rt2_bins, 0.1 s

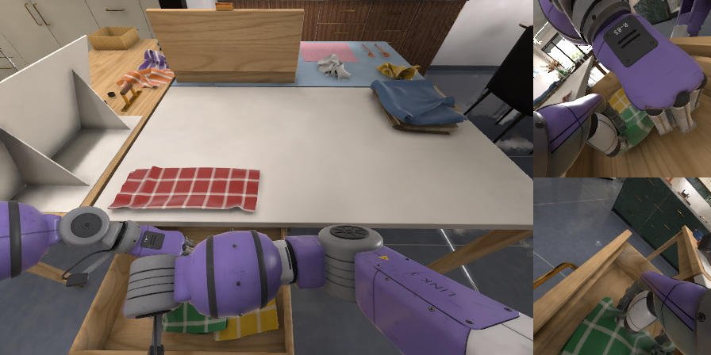R 254 216 721, 10 -21 -97, -1 98 -21, 1, tips 16 41 123, 21 56 125, 4 58 124, -13 54 122. L 352 215 722, 9 -5 -99, -1 100 -5, 2, tips 16 -41 123, 22 -58 125, 3 -58 125, -13 -53 122. Base. Head 0 50. Camera 180 0 1251, 64 0 -77, 0 -100 0

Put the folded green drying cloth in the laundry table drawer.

0 128 135 124 125 127 128 255 128 128 128 128 128 128 128 128 128 128 128 128 128 135 124 126 127 128 254 128 128 128 128 128 128 128 128 128 128 128 128 128 128 128 128 128
